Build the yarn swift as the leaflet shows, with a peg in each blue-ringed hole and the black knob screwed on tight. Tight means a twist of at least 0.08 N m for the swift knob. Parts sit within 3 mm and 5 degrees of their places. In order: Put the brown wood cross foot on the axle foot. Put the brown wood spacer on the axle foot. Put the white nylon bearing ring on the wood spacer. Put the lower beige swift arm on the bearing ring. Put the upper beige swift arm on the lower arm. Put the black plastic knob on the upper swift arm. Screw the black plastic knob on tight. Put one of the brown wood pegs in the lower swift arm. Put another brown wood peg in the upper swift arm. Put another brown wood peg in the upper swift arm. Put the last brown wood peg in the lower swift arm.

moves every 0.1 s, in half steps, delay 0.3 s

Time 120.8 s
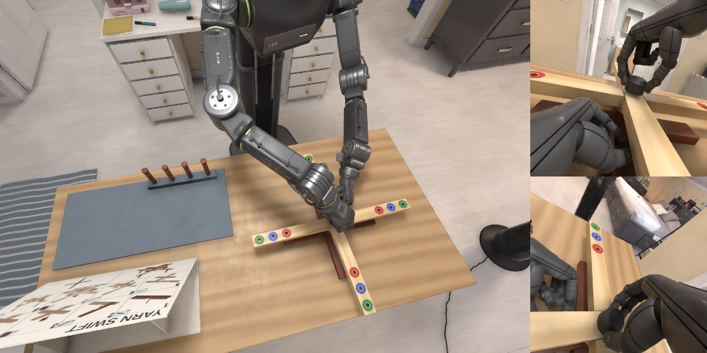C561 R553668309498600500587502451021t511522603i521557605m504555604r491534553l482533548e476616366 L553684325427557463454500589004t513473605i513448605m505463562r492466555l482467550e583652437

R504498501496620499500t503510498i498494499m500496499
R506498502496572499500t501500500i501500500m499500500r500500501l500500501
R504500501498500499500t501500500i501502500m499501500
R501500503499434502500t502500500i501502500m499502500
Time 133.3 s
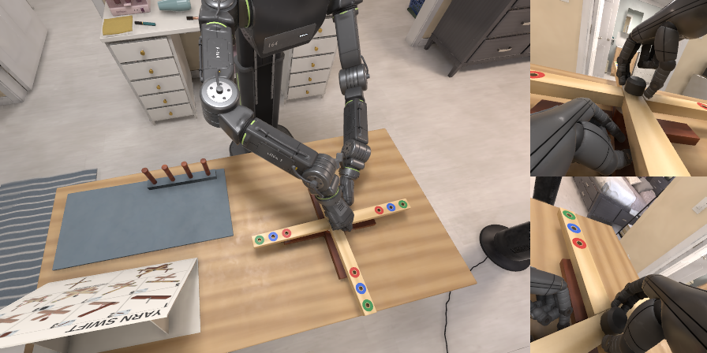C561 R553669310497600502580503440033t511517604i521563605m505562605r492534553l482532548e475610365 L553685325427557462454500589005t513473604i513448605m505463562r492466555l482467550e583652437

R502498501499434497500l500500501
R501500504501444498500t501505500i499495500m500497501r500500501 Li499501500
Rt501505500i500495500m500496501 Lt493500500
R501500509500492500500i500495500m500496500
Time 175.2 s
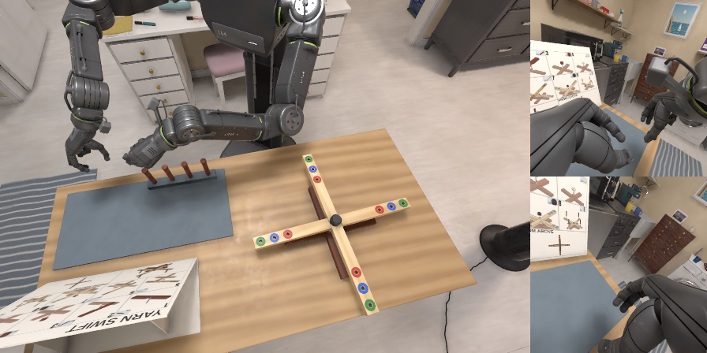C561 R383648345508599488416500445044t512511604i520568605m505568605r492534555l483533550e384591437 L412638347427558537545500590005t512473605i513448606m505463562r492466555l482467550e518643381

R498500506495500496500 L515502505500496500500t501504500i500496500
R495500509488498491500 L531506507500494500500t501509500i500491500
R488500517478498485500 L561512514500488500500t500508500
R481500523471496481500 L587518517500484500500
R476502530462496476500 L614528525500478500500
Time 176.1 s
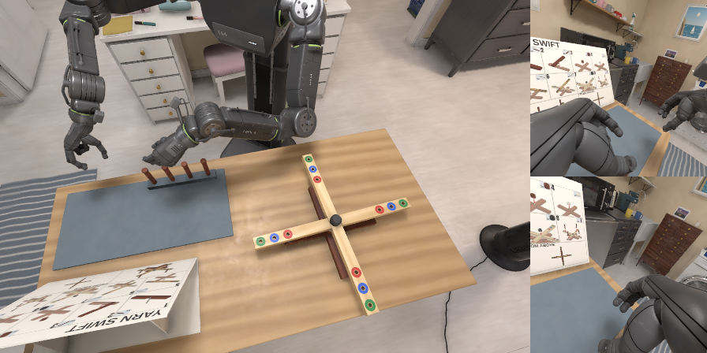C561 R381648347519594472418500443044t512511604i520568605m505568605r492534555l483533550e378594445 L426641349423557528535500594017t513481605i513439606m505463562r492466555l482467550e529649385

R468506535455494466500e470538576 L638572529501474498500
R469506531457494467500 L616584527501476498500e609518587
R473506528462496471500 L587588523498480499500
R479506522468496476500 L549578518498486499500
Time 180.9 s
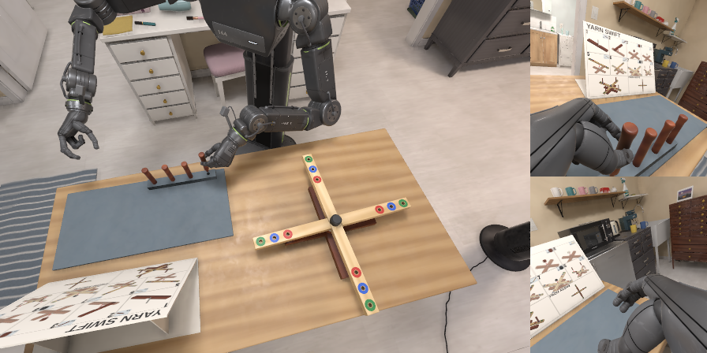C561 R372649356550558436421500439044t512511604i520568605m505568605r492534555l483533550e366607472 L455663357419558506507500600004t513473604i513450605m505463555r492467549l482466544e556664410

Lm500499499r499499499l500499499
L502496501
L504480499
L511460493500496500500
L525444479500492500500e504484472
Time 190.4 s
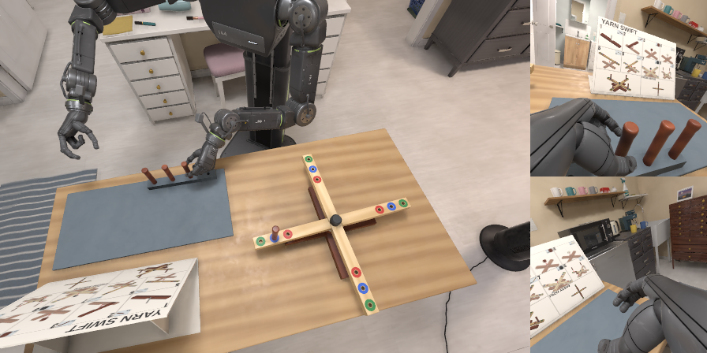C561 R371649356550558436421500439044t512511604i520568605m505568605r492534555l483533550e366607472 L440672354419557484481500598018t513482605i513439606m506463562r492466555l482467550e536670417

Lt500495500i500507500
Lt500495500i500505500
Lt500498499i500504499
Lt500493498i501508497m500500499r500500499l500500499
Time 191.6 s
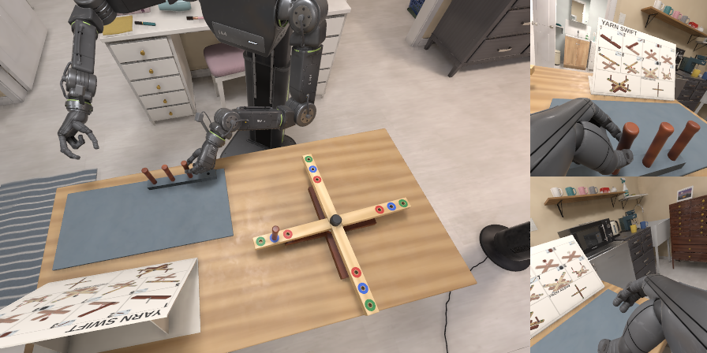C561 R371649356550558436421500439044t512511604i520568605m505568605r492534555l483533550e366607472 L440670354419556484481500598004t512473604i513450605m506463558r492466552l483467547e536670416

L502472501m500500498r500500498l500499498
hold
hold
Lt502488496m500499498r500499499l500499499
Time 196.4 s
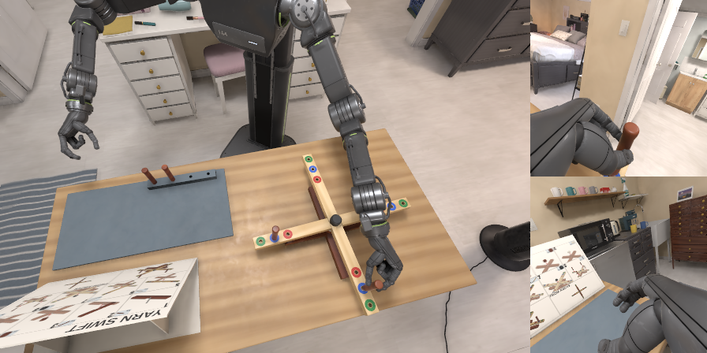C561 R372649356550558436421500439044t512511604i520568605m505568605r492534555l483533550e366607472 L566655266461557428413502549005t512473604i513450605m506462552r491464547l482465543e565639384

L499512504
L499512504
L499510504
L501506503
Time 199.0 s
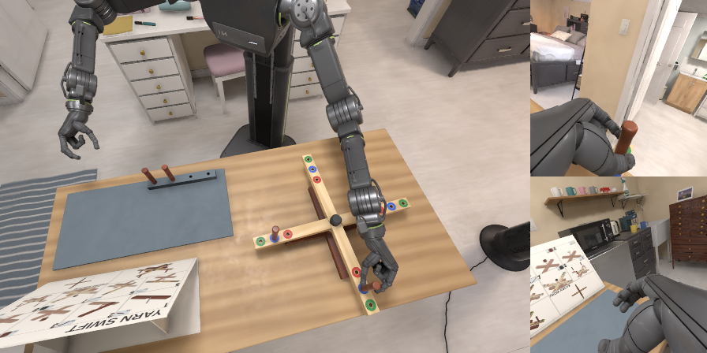C561 R372649356550558436421500439044t512511604i520568605m505568605r492534555l483533550e366607472 L566660266461556427413502548014t512479604i513443605m506462553r491465548l481465544e564640385

L517474536t500503500m500500502r500500502l500500501
L515464559500504500500m500500502l500500501
L502460575500508500500e570512560
L468468588501516498500
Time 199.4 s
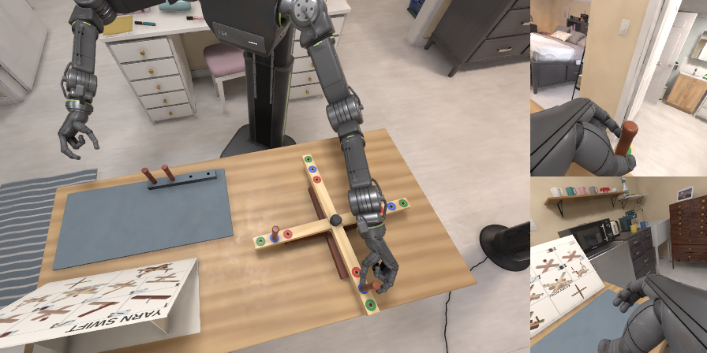C561 R372649356550558436421500439044t512511604i520568605m505568605r492534555l483533550e366607472 L566659266461556427413502548016t513480604i513440605m505463560r491466554l482467549e564640385

L428482597503524499500m500500501
L392500599503528499500
L368510599502532501500e519534558
L356516597502534501500e506534547
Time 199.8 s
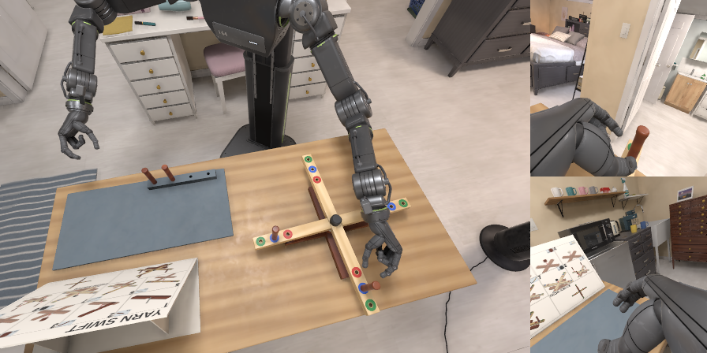C561 R372649356550558436421500439044t512511604i520568605m505568605r492534555l483533550e366607472 L567654276459556428414502551018t513482604i513439605m505463561r491466555l482467549e574643394

L351518595502534501500e498532540
L347516593503534499500e488530532
L347516593503534499500e482530525
L345514593503534499500e474530518
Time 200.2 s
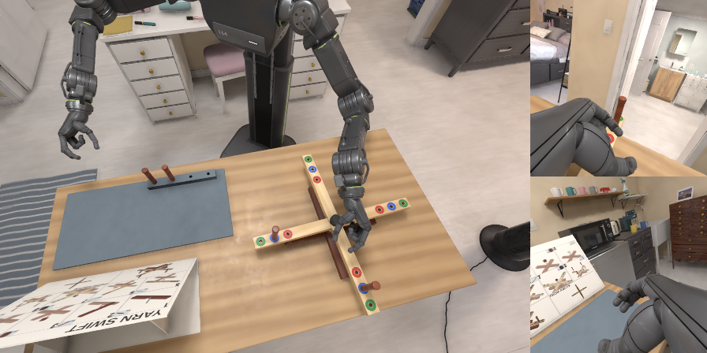C561 R372649356550558436421500439044t512511604i520568605m505568605r492534555l483533550e366607472 L549655291449557436423502563019t513482604i513439605m505463562r491466555l482467549e578648404

L345514593504534501500e470530512
L346512591504534501500
L344510590502536501500
L344510588503536499500
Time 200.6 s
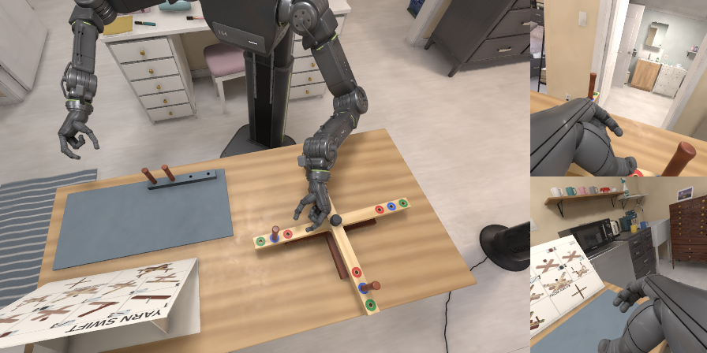C561 R372649356550558436421500439044t512511604i520568605m505568605r492534555l483533550e366607472 L525657306440559446435502576019t513482604i513439605m505463562r491466555l482467549e576653409

L344510588501534498500e441528493
L343508587503534499500
L343508586502534501500
L342506583502534501500
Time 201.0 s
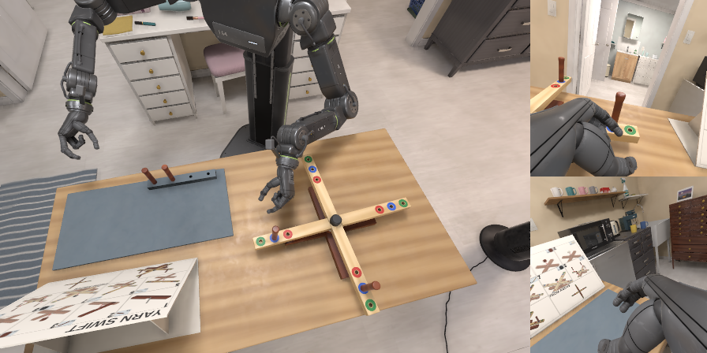C561 R372649356550558436421500439044t512511604i520568605m505568605r492534555l483533550e366607472 L500660320431560459449501586019t513482604i513439605m505463562r491466555l482467549e569658410

L340506582500534500500e411522487
L338504582501534498500e406516483
L340504578501534498500e402510481
L346504572501532498500e402506483
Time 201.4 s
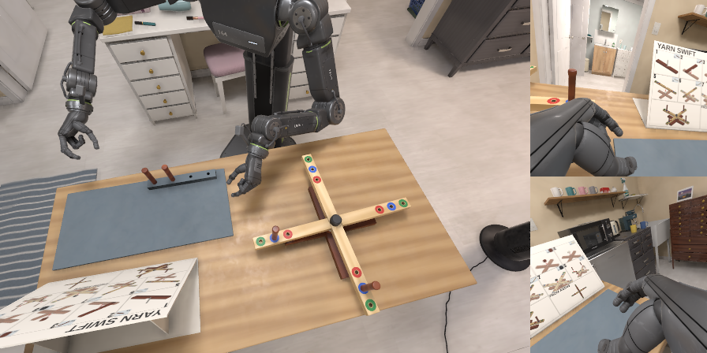C561 R372649356550558436421500439044t512511604i520568605m505568605r492534555l483533550e366607472 L475661333426561472465501594019t513482604i513439605m505463562r491466555l482467549e558663409

L358508563501530498500
L385512547500524500500
L414514532500518500500
L447510517
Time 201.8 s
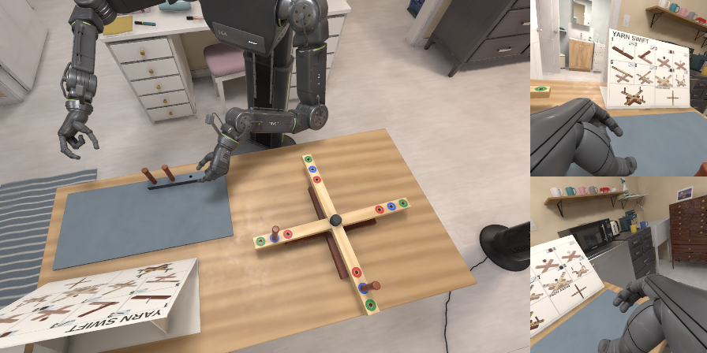C561 R372649356550558436421500439044t512511604i520568605m505568605r492534555l483533550e366607472 L450663345423562485482500598019t513482604i513439605m505463562r491466555l482467549e543665407

hold
hold
L499500502500502500500
hold
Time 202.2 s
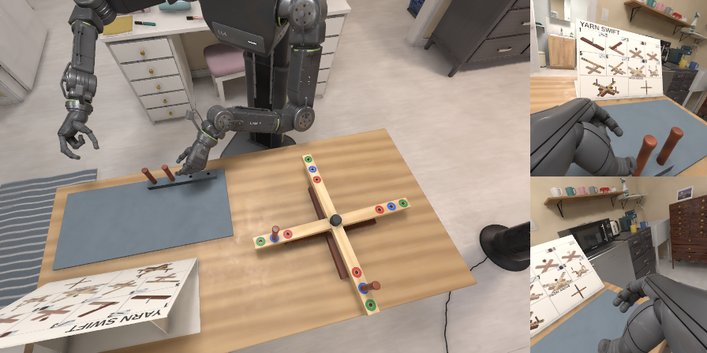C561 R371649356550558436421500439044t512511604i520568605m505568605r492534555l483533550e366607472 L434665352422562494492500600019t513482604i513439605m505463562r491466555l482467549e532666406

hold
L492508499
L480518497
L469524497e481492489
L467528498e482488481
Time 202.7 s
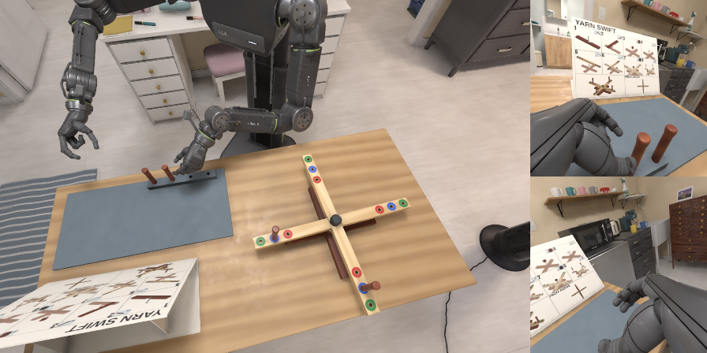C561 R372649356550558436421500439044t512511604i520568605m505568605r492534555l483533550e366607472 L433665352422562495494500600019t513482604i513439605m505463562r491466555l482467549e531666406

L468524499e485486476
L475520499e489488479
L485512501e490490486
L494506500
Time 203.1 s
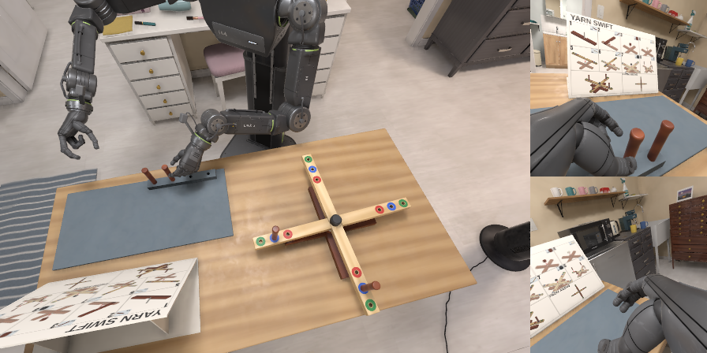C561 R372649356550558436421500439044t512511604i520568605m505568605r492534555l483533550e366607472 L429668352422562495494500600019t513482604i513439605m505463562r491466555l482467549e529665405

hold
hold
hold
hold
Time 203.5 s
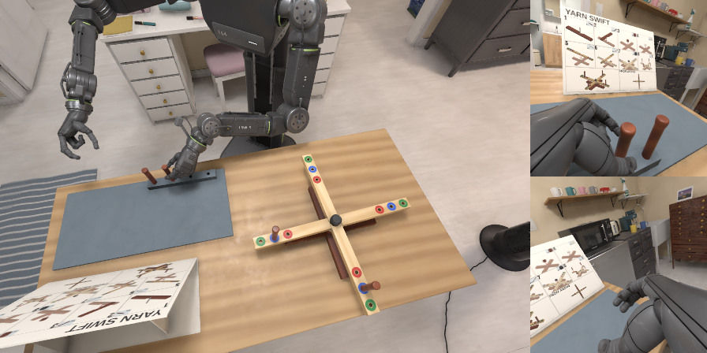C561 R372649356550558436421500439044t512511604i520568605m505568605r492534555l483533550e366607472 L425671351422562495494500600019t513482604i513439605m505463562r491466555l482467549e527663402

hold
L504498499
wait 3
L506500500
Lt500497500i500503500
Lt500492500i500508500
Lt500495500i500506500
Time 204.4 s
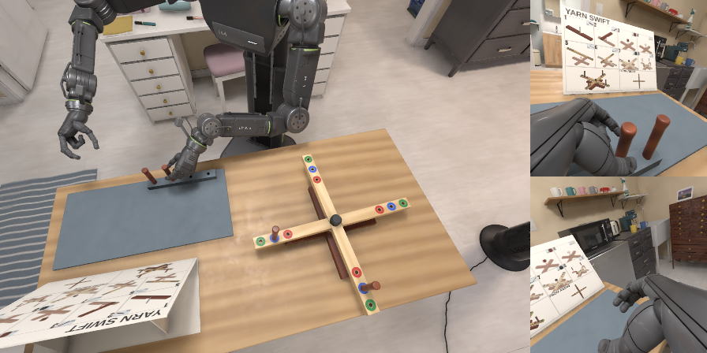C561 R372649356550558436421500439044t512511604i520568605m505568605r492534555l483533550e366607472 L425671351422562495494500600019t513482604i513439605m505463562r491466555l482467549e527663402

L504498501t500494499i500506499m500500499r500500499
Lt500499500i500502500m500500501r501500500
Lt500497500i500505500
Lr500500501
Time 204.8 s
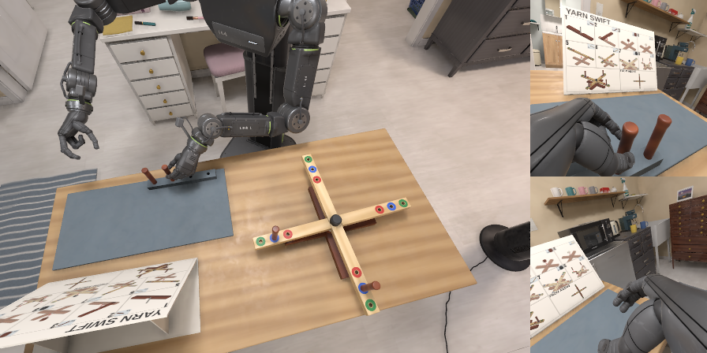C561 R372649356550558436421500439044t512511604i520568605m505568605r492534555l483533550e366607472 L426672351422562495494500600010t513477604i513445605m505463562r491466555l482467549e528663402

Lt500496500i500503500
Lt500497499i500504499m500500499
Lt500492498i501509497m500500498r500500498l501500499
Lt501488496i502514495m500500497l501500498
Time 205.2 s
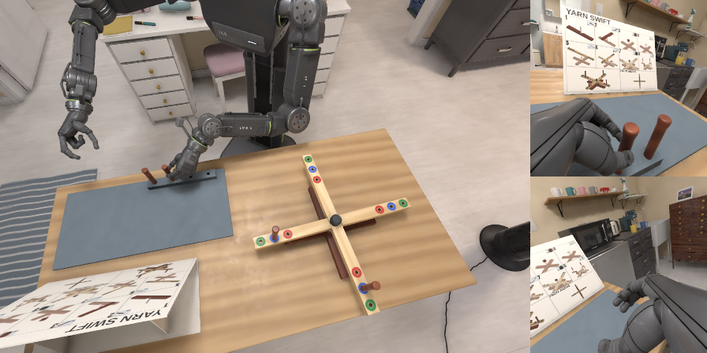C561 R372649356550558436421500439044t512511604i520568605m505568605r492534555l483533550e366607472 L426671351422562495494500600006t513475604i513449606m505463563r492466555l482467549e528663402

Lm500500497r500500497
Lt501486496m500500497l500500498
L502490501i502513495m500500497r500500498l500500498
L502480501r500500498
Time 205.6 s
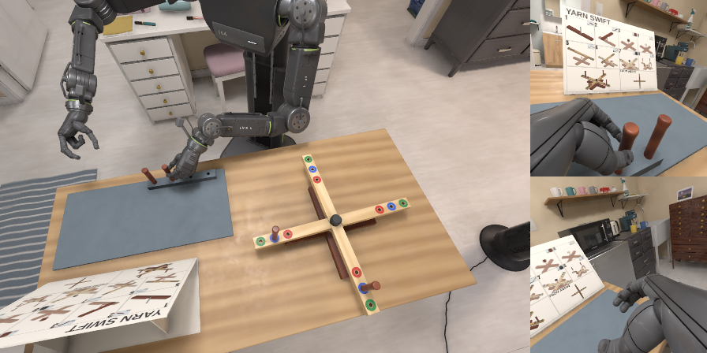C561 R372649356550558436421500439044t512511604i520568605m505568605r492534555l483533550e366607472 L426672351422562495494500600004t513474604i513450605m505463560r492466554l482467548e528663402

L502468501m500500497r500500498l500500498
L504458501
L502456501m500500498r500500498l500499498
L502460501t502487496m500500498r500500498
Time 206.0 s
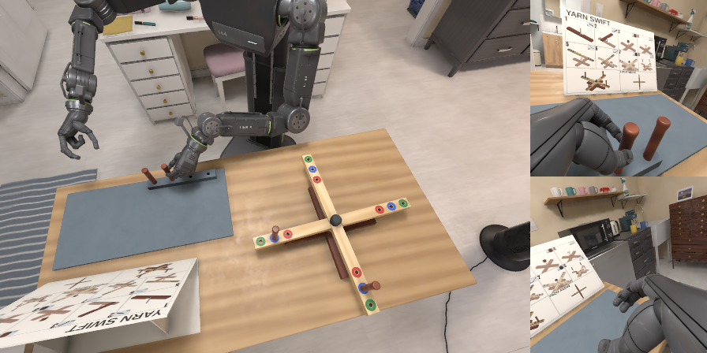C561 R372649356550558436421500439044t512511604i520568605m505568605r492534555l483533550e366607472 L426670351422562495494500600004t512473604i513450605m505463557r492466551l482467546e528663402

L501472503
hold
L504492501m500500498r500499499l500499499
hold
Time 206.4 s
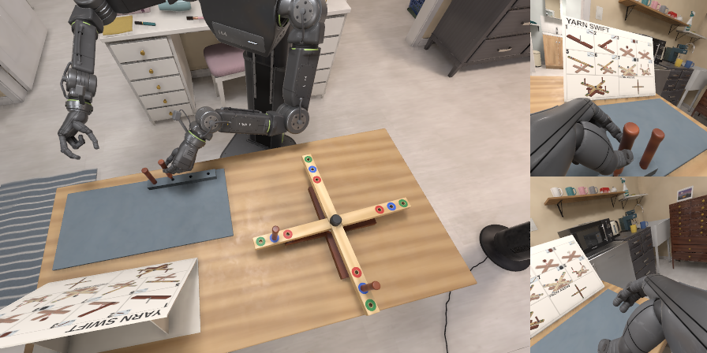C561 R372649356550558436421500439044t512511604i520568605m505568605r492534555l483533550e366607472 L426664351422562495494500600004t513473604i513450605m505463554r492466549l482466544e527662400

hold
hold
L506478500r499499499
L518456498e508488479
L547434494e530484470
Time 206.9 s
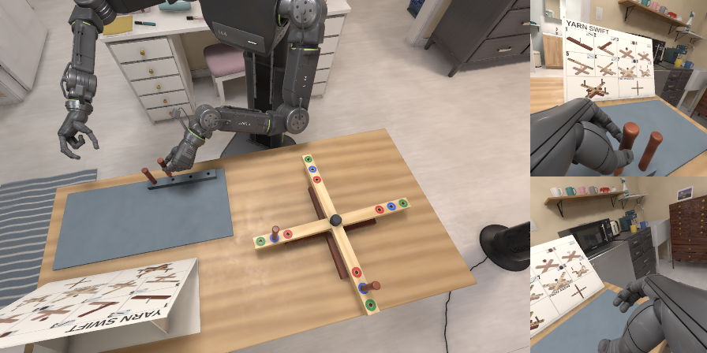C561 R372649356550558436421500439044t512511604i520568605m505568605r492534555l483533550e366607472 L426663351422562495494500600004t513473604i513450605m506463552r492466548l482465543e527662400

L581426487500502500500e559480466
L619432484e595480473
L645444482502504501500e624478481
L663458485e648474496
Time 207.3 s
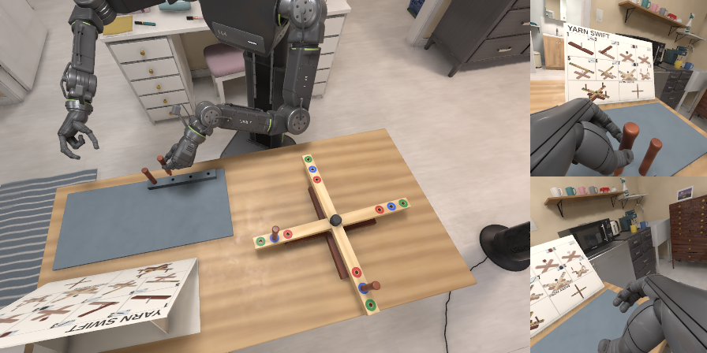C561 R371649356550558436421500439044t512511604i520568605m505568605r492534555l483533550e366607472 L428657351422562495494500600004t513473604i513450605m506463552r491465547l482465543e528660398

L671468488e662466510
L675476493e672454524
L677482499e677438539
L678484503500500500500e683420554
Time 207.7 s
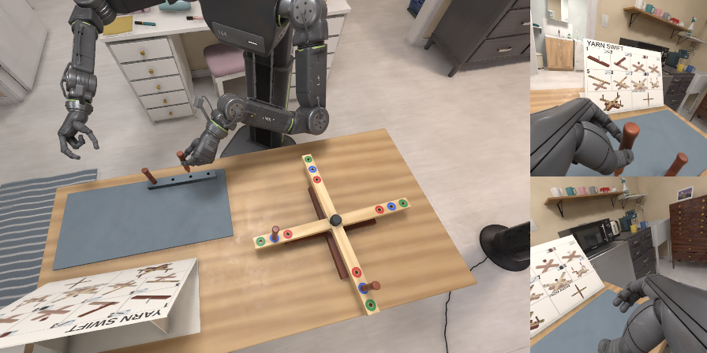C561 R372649356550558436421500439044t512511604i520568605m505568605r492534555l483533550e366607472 L448648348422562496495500600004t513473604i513450605m506463552r491465547l482465543e545657395

L676486507
L675488511500498500500
L672488514e641390603
L668490517498498499500e610420625
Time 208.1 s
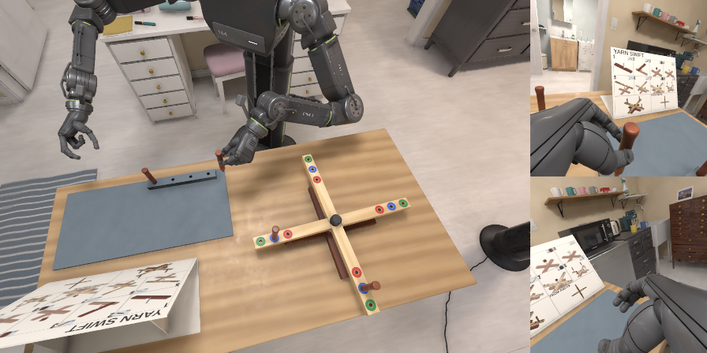C561 R372649356550558436421500439044t512511604i520568605m505568605r492534555l483533550e366607472 L476645346421562496495499600004t513474604i513450605m506463552r491465547l482465543e573649400

L670494519499496497500e574456642
L670500524499490497500e548480654
L673508527499486497500e526496656
L664524530499482497500e499520649
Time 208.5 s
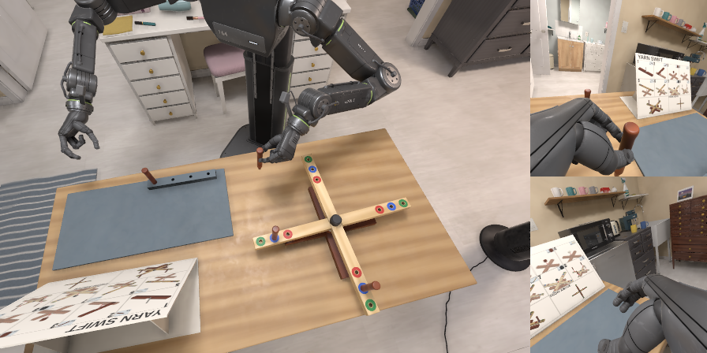C561 R372649356550558436421500439044t512511604i520568605m505568605r492534555l483533550e366607472 L503644348421561496494499600004t513474604i513450605m506463552r491465547l482465543e597634416

L647538528499482497500e477540632
L608548524500484500500e464550600
L569552516e468542565
L535540510500494500500e479526535
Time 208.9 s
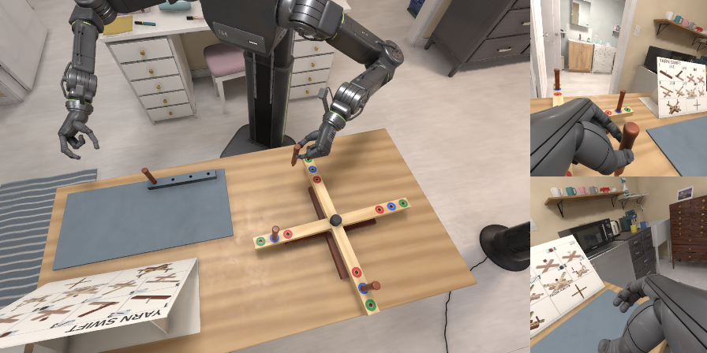C561 R372649356550558436421500439044t512511604i520568605m505568605r492534555l483533550e366607471 L529645351422562491488499599004t513474604i513450605m506463552r491465547l482465543e603633440

L517524506e488512515
hold
Lt500486496i502512496r500499499
hold
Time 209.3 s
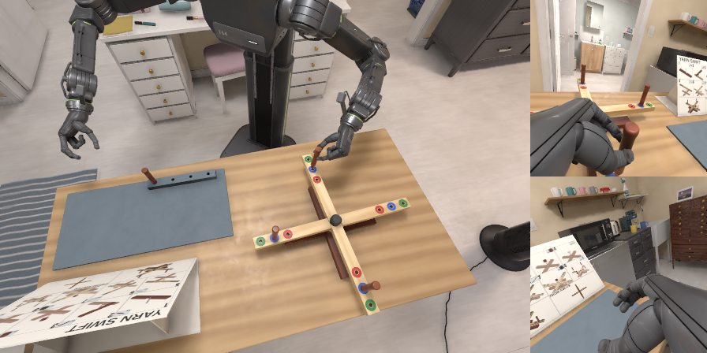C561 R372649356550558436421500439044t512511604i520568605m505568605r492534555l483533550e366607471 L543652354422561486481500598004t513474604i513450605m506463552r491465547l482465543e598639453

hold
hold
hold
L499498502t501488496i502512496
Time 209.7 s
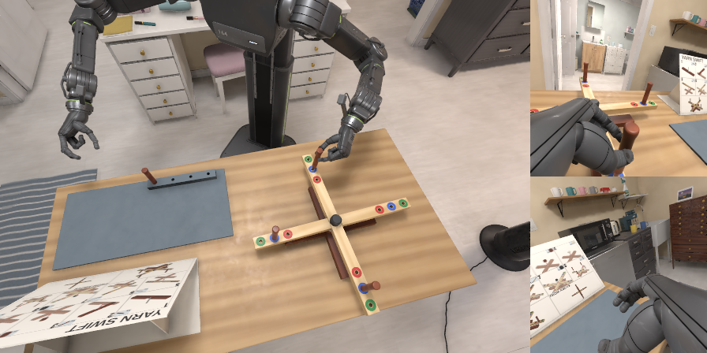C561 R372649356550558436421500439044t512511604i520568605m505568605r492534555l483533550e366607471 L544653354423562485481500598004t513473604i513450605m506463552r491464547l482465543e597640454

Lt501489496
Li502511496
hold
L499500502t501488496i502512496
Lt501487496i502513496
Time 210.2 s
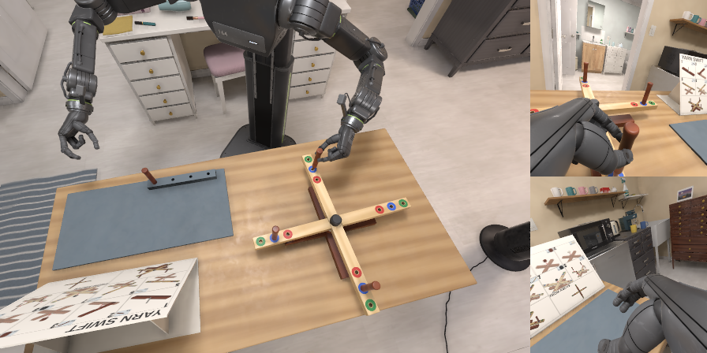C561 R372649356550558436421500439044t512511604i520568605m505568605r492534555l483533550e366607471 L544653354423562485481500598004t512473604i513450605m506463552r491464547l482465543e597640454

hold
hold
L499500502
L499506504502500501500
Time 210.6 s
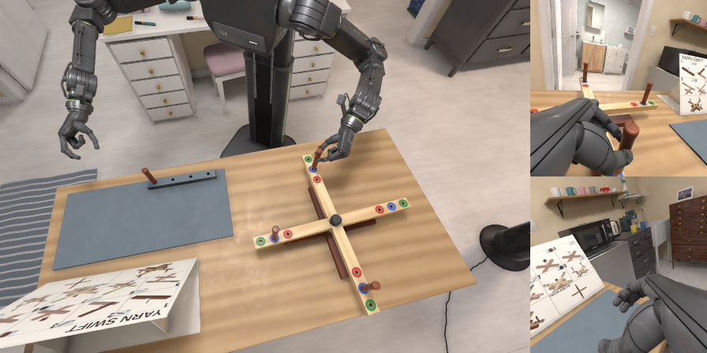C561 R372649356550558436421500439044t512511604i520568605m505568605r492534555l483533550e366607471 L544653354423562485481500598004t512473604i513450606m506463552r491464547l482465543e597640454

L499510504503500499500t502488497i502511496
L499512504t502489497
L499514502
L499514502t501490497i501509497
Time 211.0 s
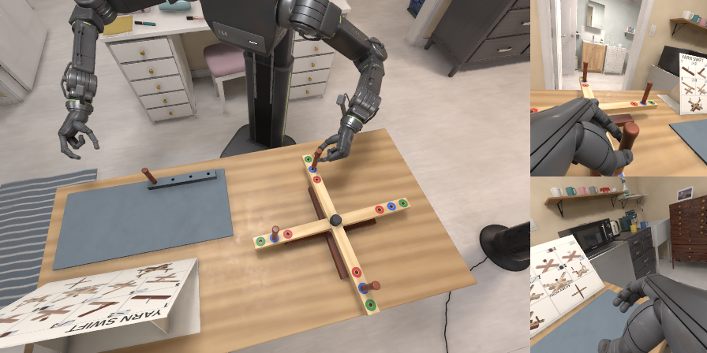C561 R372649356550558436421500439044t512511604i520568605m505568605r492534555l483533550e366607471 L543654354423562485481499598004t512473604i513450606m506463552r491464547l482465543e597640454

L501514503
L501514503
L501516503
L501516503
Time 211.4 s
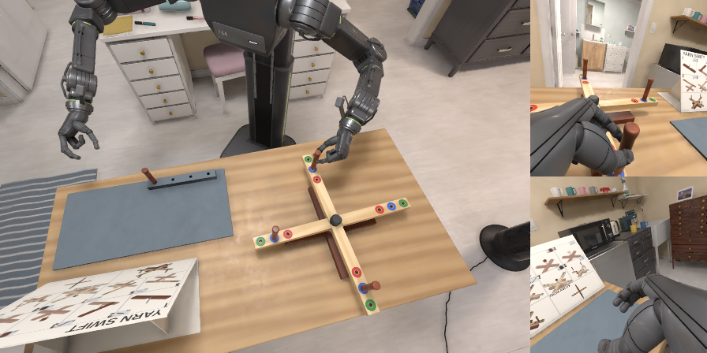C561 R372649356550558436421500439044t512511604i520568605m505568605r492534555l483533550e366607471 L543656354423562486481499598004t513474604i513450606m506463552r491464547l482465543e597640454

L501514503
hold
hold
hold
